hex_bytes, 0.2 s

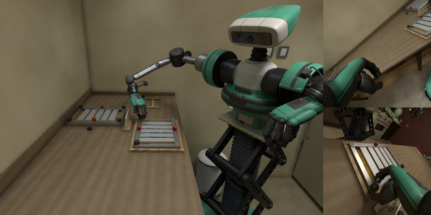R -113 523 1138, -1 100 -1, 57 0 -82, 34, tips 15 23 124, 24 72 126, 6 72 125, -10 40 66, -21 39 59. L 318 288 475, 1 100 1, 100 -1 4, 16, tips 15 -31 125, 23 -61 126, 7 -62 126, -10 -40 66, -21 -39 59. Base. Camera 573, 1 38 93, 100 -3 0

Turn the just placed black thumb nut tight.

8008088047FF7FE835BDD8008328008007B48008007C1800800800800800800800800800800800800800D63800800800800800800800800800800800800800800800800800800
